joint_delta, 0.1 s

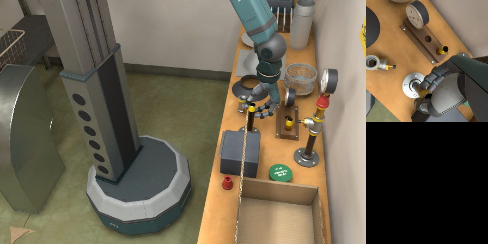R joints 10 88 56 36 -27, 592 -100 118, -57 -17 -80, 77 23 -60, 23, tips 16 30 123, 22 66 126, 3 71 125. Torso joints 980. Base. Camera 756 -921 862, -32 64 -70, 91 40 -5

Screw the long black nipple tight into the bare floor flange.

R521498506499769485t500515496i499487496m501492498 B500500500
